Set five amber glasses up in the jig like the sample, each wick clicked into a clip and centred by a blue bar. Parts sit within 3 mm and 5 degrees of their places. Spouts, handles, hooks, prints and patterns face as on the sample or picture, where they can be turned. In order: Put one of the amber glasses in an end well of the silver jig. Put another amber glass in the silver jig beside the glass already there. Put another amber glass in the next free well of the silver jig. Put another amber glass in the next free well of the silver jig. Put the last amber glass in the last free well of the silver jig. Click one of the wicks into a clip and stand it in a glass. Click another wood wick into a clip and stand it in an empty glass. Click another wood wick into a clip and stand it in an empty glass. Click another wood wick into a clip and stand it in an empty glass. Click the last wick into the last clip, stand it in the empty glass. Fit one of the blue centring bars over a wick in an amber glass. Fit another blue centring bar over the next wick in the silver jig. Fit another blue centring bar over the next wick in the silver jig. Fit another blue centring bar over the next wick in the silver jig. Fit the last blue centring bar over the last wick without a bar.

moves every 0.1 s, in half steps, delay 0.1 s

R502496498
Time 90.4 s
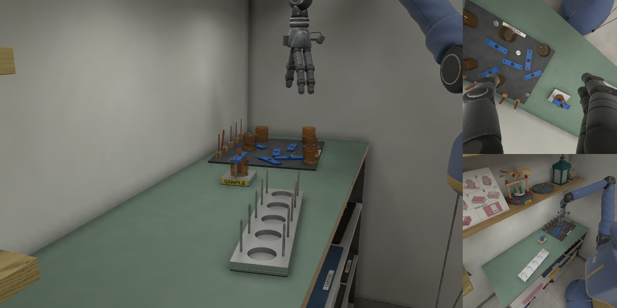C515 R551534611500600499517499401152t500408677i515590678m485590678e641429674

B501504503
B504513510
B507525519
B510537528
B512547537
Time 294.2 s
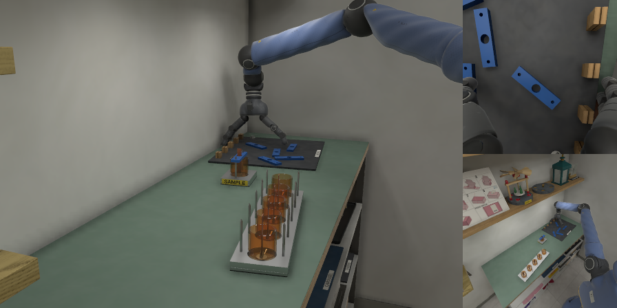C515 R520598669500597475404508529152t500381657i515618661m485618660e605480620

R496498477
R498498480
R500498484
R501498490
R503498494
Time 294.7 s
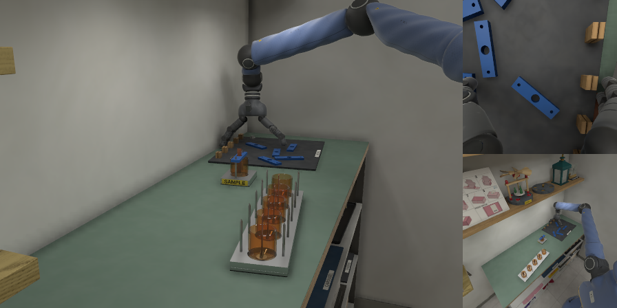C515 R519598665500597475404508528152t500381657i515618661m485618660e607480620

hold
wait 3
R500498486
R495498473m500502499
R490498459
R487498448m500501499
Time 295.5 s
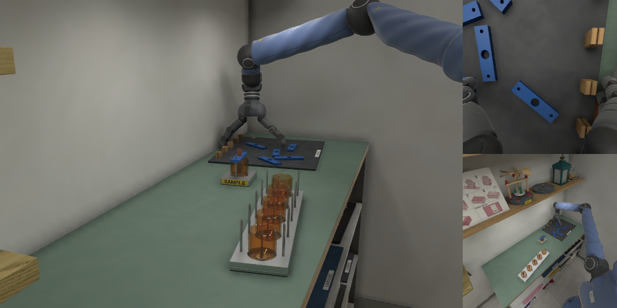C515 R518598663500597475404508528152t500381657i515618661m485619660e608479621

R484496442
R482496442
R482498442
R484498442m500500499
R484498442
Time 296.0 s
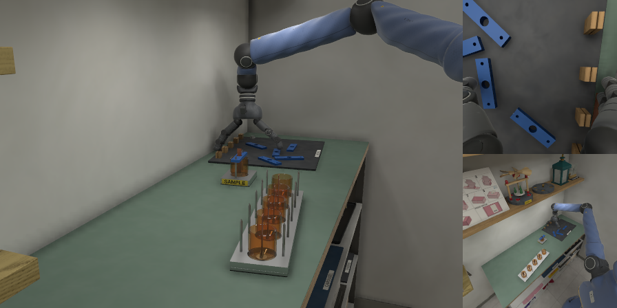C515 R513598648501597475404508528152t500381657i515618661m485619660e610479621

R484498442m500501499
R484498442
R484498442
R484498442
R484498442m500502499
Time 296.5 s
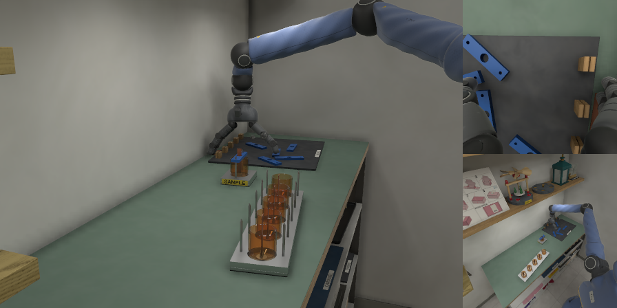C515 R508598633500597475404508528152t500381657i515618661m485618660e611480622

R484498444
R482498442m500502499
R482496444
R484496444m500499501
R484496444m500498501
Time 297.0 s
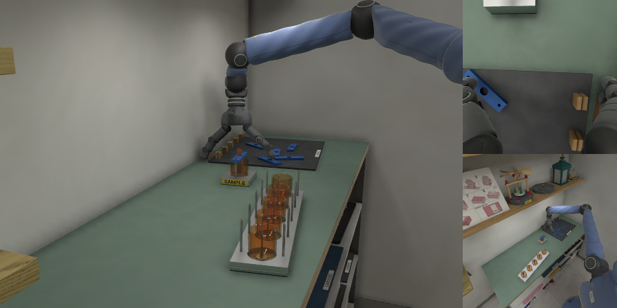C515 R503598618501597475404508528152t500381657i515618661m485621658e609482622

R484496442
R486496444m500498501e475510493
R488498444m500498501e475496489
R498498445e485494492
R512498449
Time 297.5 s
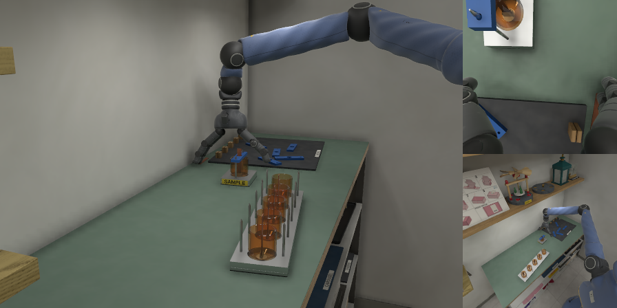C515 R498598603501597475404508528152t500381657i515618661m485618660e605483621

R528498461
R539498474
R544498485
R547498489
R547498493m500501500
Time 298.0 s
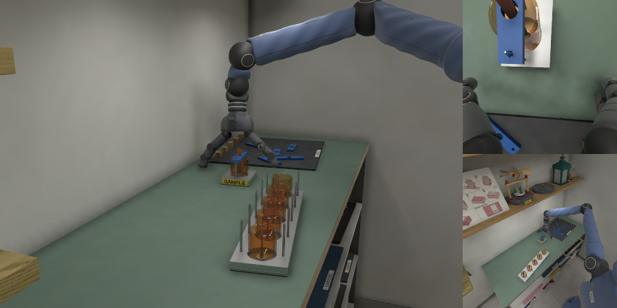C515 R505598594500597475404507528152t500381657i515618661m485618660e611479622

R547498493m500501499
R549498493
R549498493
R549498493
R545498493
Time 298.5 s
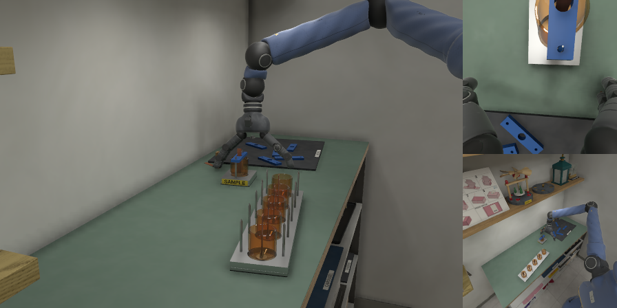C515 R517598592500597475404507528152t500381657i515618661m485619660e621473623

R537498496
R525498497
R512498497
hold
hold
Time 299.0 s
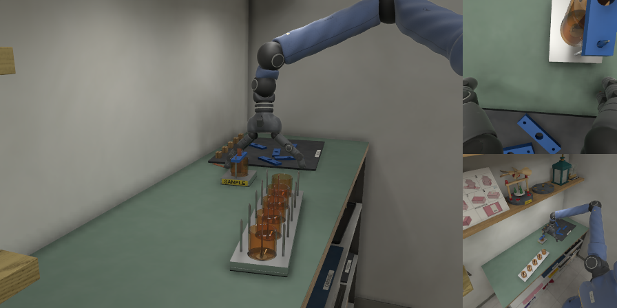C515 R525598591500597475404507528152t500381657i515618661m485618660e627470624

hold
hold
hold
Rm500501499
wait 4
Rm500502499
hold
hold
hold
Rm500499501
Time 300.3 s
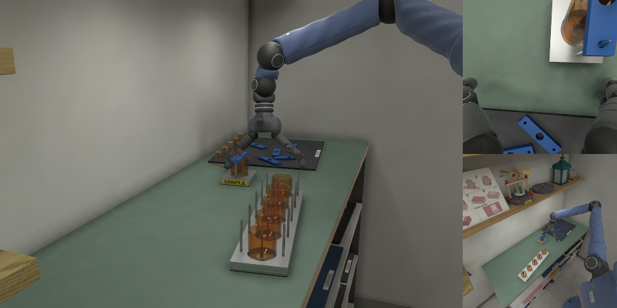C515 R525598591500597475404508528152t500381657i515618661m485621659e627470623

Rm500498501
hold
Rm500497502
Rm500498501
hold
hold
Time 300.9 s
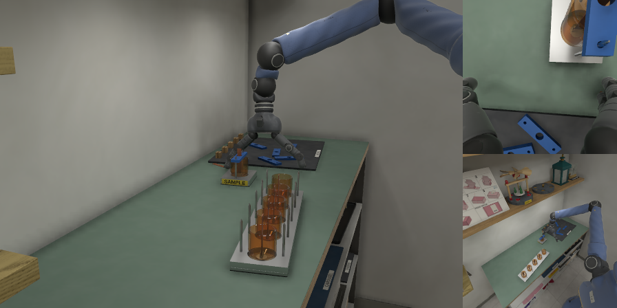C515 R525598591500597475404508528152t500381657i515618661m485619660e627470623

hold
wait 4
Rm500501500
hold
hold
Rm500499500
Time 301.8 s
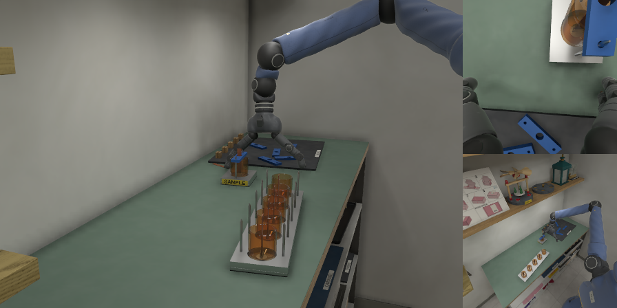C515 R525598591500597475404508528152t500381657i515618661m485620659e627470624

hold
Rm500498501
hold
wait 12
R502492500
R502482500
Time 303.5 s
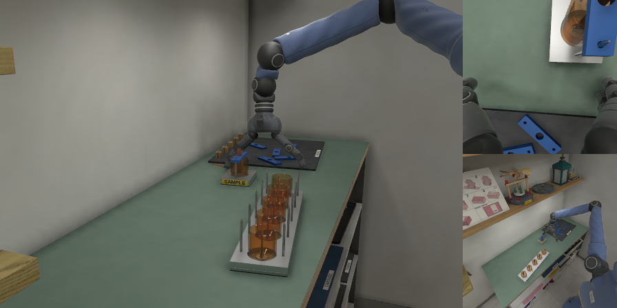C515 R525598591500597475404508528152t500381657i515618661m485618660e627470624

R502468498
R502454498
R502436500
R498424502
R490432503502496500500
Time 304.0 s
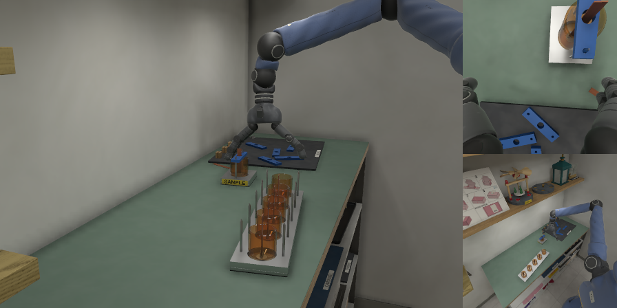C515 R525589591501597474404508528152t500381657i515618661m485618660e630466623

R483448506502490500500
R479462510504478498500
R477472512508468501500
R473478511510464501500
R471480511510464503500
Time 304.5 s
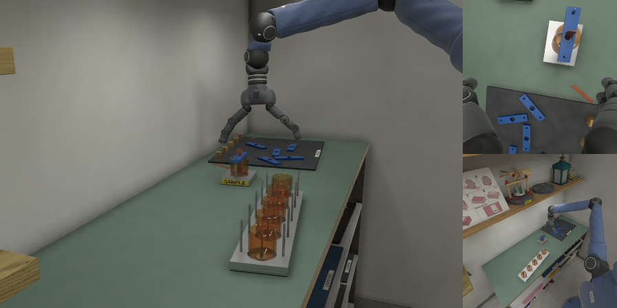C515 R520576593504598478401507514152t500381657i515618661m485618660e625460619

R468482513508464503500
R468484515508464503500
R466486516510464505500
R466486516509464507500
R468484515507464507500
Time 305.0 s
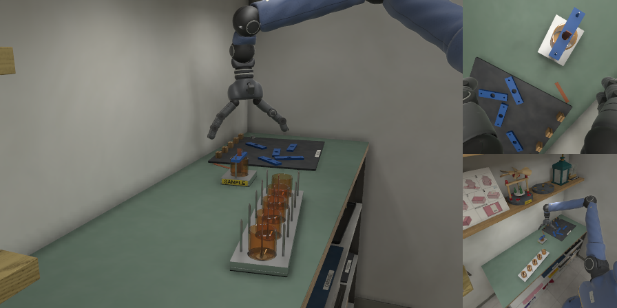C515 R511572598507599488402505480152t500381657i515618661m485618660e613455612

R468482517507464507500
R468484515507464507500
R468484515507464507500
R468484515505464509500
R470484517505466509500e480486482
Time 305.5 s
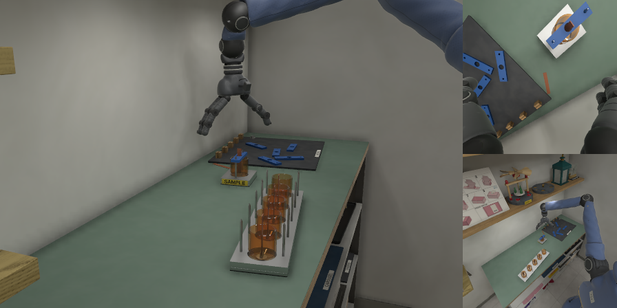C515 R501569602505600496414502448152t500381657i515618661m485618660e605450607

R476486514505472507500
R485490506503482506500
R494494503502490504500
hold
hold
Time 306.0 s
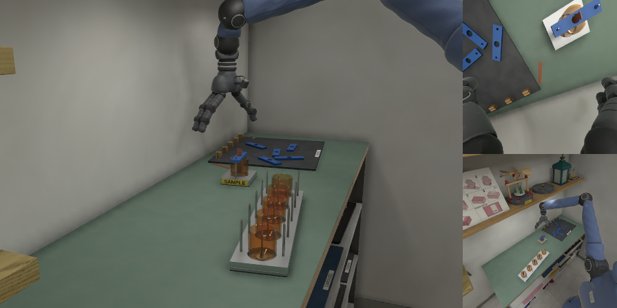C515 R495567605500600500428500431152t500381657i515618661m485618660e603447603

hold
hold
hold
R502496500
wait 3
Rt500501501i500500501m500500501
Rt500507507i500493506m500493506
Rt500517514i500483512m500483512
Rt500523517i500478514m500478514
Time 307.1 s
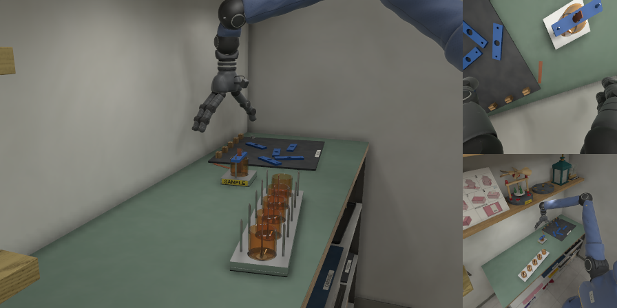C515 R495567606500600500428500431152t500383659i515617662m485617662e603447603

Rt500521513i500479512m500479512
Rt500512507i500487507m500487507
hold
hold
hold
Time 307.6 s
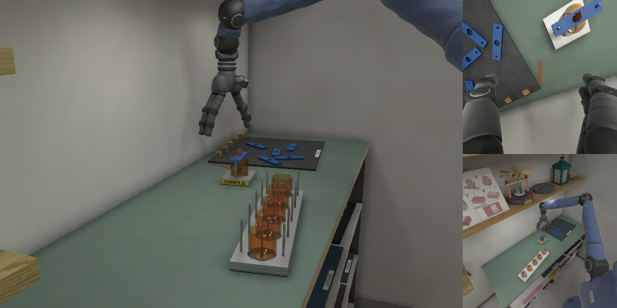C515 R495567606500600500428500431152t500408676i515592677m485592678e603447603

R502502500t500508499i500491500m500491500
R502512500t500511499i500487500m500487500
R504534498t500511500i500488500m500488500
R504552498t500509500i500489500m500489500
R502564500t500507500i500488500m500488500
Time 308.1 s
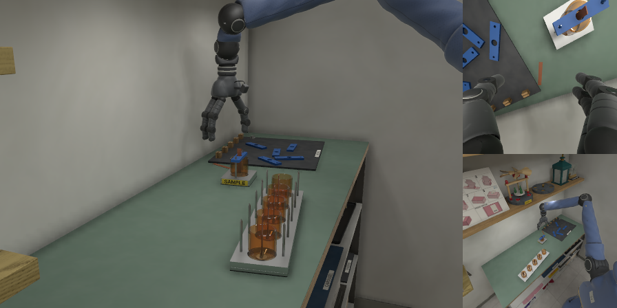C515 R495572606500600500428500431134t500420677i515577678m485577678e602449604

R502568500t500506500i500488500m500489500
R502562498t500506500i500489500m500489500
R502548498t500507500i500488500m500488500
R504530498t500508500i500488500m500488500
R504516498t500508500i500488500m500488500
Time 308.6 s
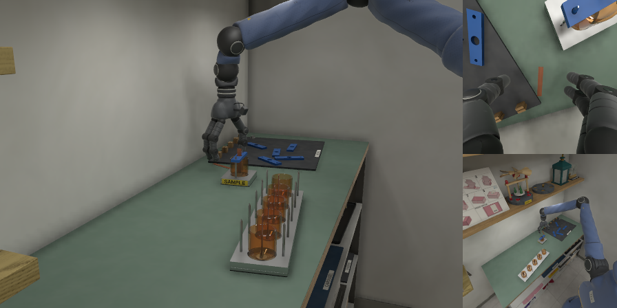C515 R495588606500600500428500431108t500430677i515561678m485561678e599458608

R502504498t500509500i500488498m500488498
Rt500509500i500488492m500488493
Rt500510500i500488487m500488487
Rt500510500i500488485m500488485
Rt500509498i500489490m500489489
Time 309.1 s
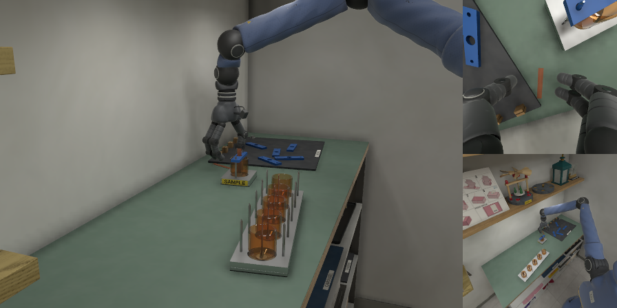C515 R495590606500600500428500431070t500446677i515538668m485538668e598460609

Rt500511490i500490495m500490495
Rt500512485i500491499m500491499
Rt500512485m500493500
Rt500510491i500495500m500494500
Rt500508496i500495499m500494499
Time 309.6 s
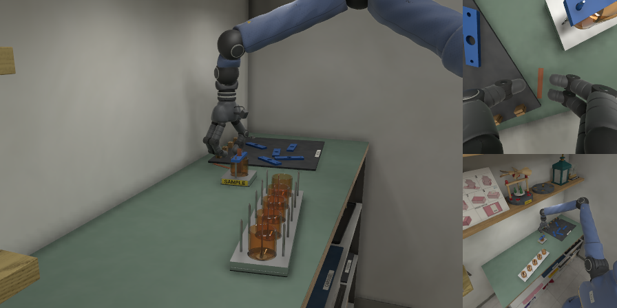C515 R495590606500600500428500431037t500465661i515524661m485524661e598460609

Rt500506499
Rt500505500i500497500m500498500
Rt500507500
Rt500506500
Rt500505500
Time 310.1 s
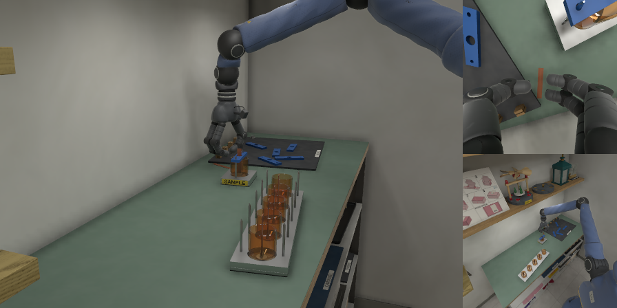C515 R495590606500600500428500431022t500475659i515520660m485520660e598460609

Rt500501499i500499499m500498499
Rt500501500i500500499m500499500
Rt500501500i500501500
Ri500500501m500501500
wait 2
R502508498
R500520498
R498530500
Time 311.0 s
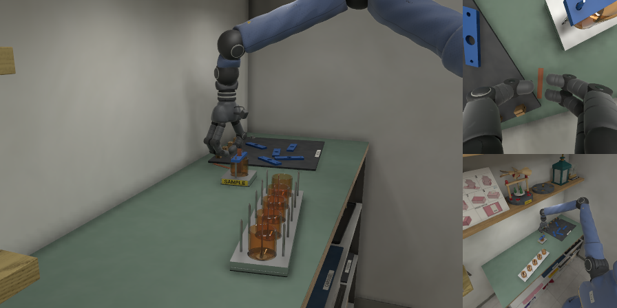C515 R495591606500600500428500431018t500479658i515519660m485520660e598460609

R496532500
R498528498
R500520498
R502514498
R504510498
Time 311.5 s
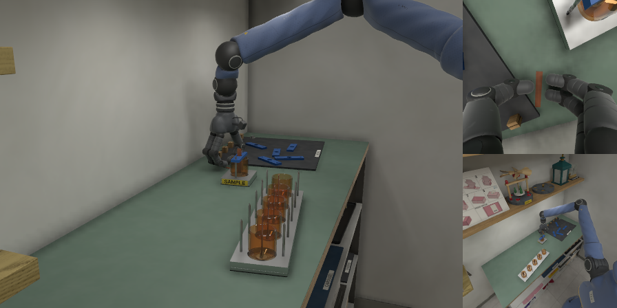C515 R494600606500600500428500431018t500479658i515519660m485520660e596466610

R502504498500498500500
R502500500
hold
R502500500
hold
Rt500500501
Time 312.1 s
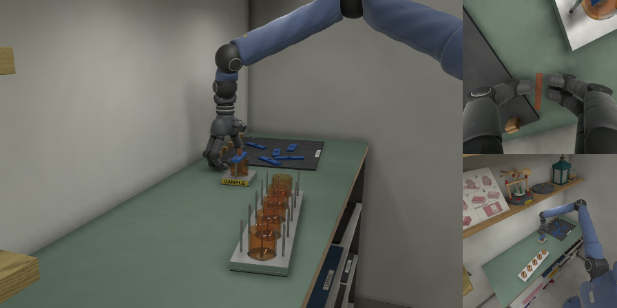C515 R494601606501600501428501430018t500479658i515519660m485520660e595467610

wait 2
Rt500505500i500494499m500495500
hold
Rt500505500i500495500m500495500
Rt500505499i500495500m500495500
Ri500495500m500495500
Rt500505499i500495500m500495500
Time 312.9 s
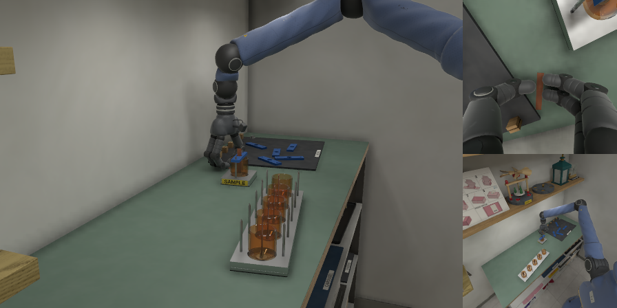C515 R495601606501600501428501430009t500482659i515513660m485514660e595467610

Rt500505500i500496500m500495500
Rt500505500i500497500m500496500
Rt500505500
Rt500504500
R504496498t500500499i500499500m500499500e496504500
